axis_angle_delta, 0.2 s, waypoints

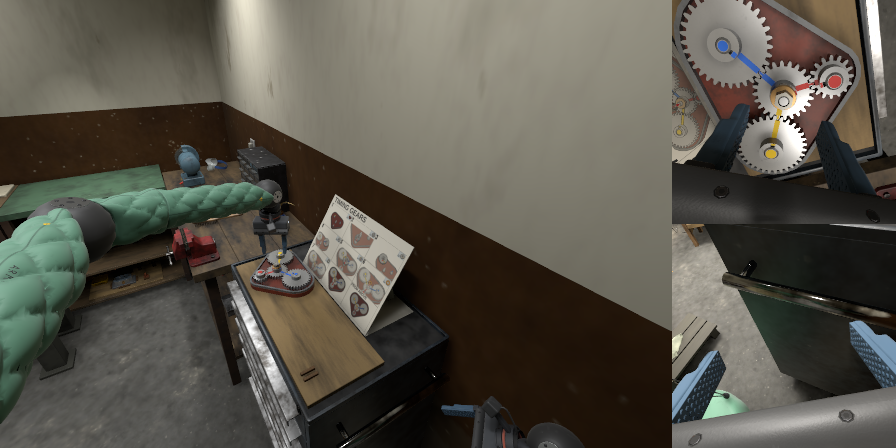R 515 -203 9, 35 74 -57, 92 -40 4, 110. L 1009 270 140, 0 0 -100, -6 100 0, 60. Base. Camera 154 5 730, 87 5 -49, 6 -100 0

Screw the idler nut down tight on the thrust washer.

right rotation: -0.74 0.65 -0.16 0.1
left position: 0.0 0.1 4.0; rotation: -0.05 0.99 -0.13 0.1
